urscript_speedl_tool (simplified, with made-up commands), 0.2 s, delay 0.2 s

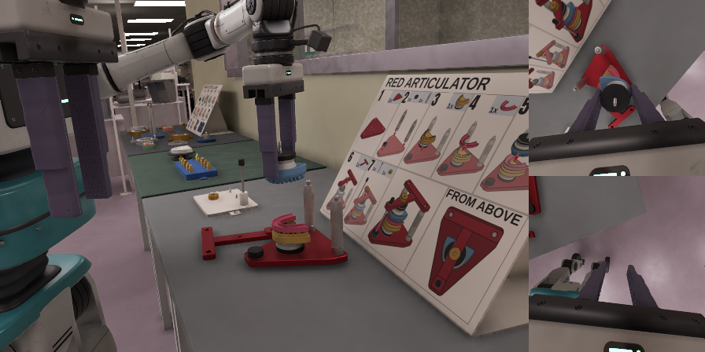R -177 99 355, 0 100 0, -13 0 -99, 43. L 17 156 660, 0 100 0, -47 0 -88, 59. Base. Camera 1238, -2 25 97, 100 7 0

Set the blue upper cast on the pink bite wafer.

right: speedl(in_tool([0.000, 0.000, 0.000, 0.00, 0.00, 0.00]), a=5)
right: rq_move(170)
left: speedl(in_tool([-0.009, -0.014, 0.108, 0.01, -0.01, 1.34]), a=5)
left: rq_move(146)
set_base([0.000, 0.000, 0.00])
